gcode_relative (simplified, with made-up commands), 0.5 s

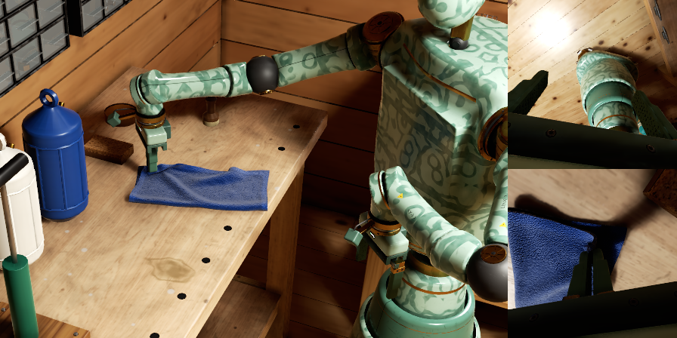R 587 -381 37, 0 0 -100, -4 -100 0, 4. L 294 171 60, 0 0 -100, 0 -100 0, 110. Camera 1058 1177 1152, -35 -74 -57, -91 40 4

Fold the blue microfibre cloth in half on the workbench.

T1 G91 G1 X-0.6 Y-4.7 Z-3.5 A0.0 B0.0 C0.0 S2.2
